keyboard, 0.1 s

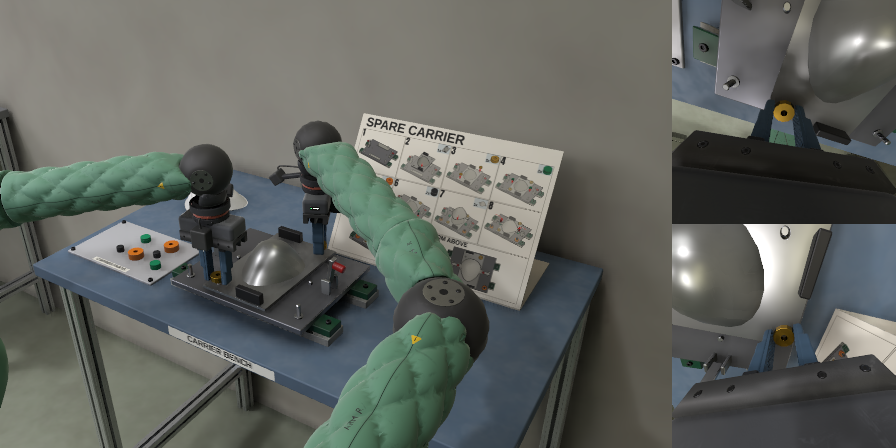R -38 655 1123, 0 100 0, 11 0 99, 27. L -222 654 1012, 0 100 0, 91 0 -40, 27. Base. Camera 726, 0 48 88, 100 1 0

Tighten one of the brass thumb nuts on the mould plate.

R> e11 x10 L> e11 x9
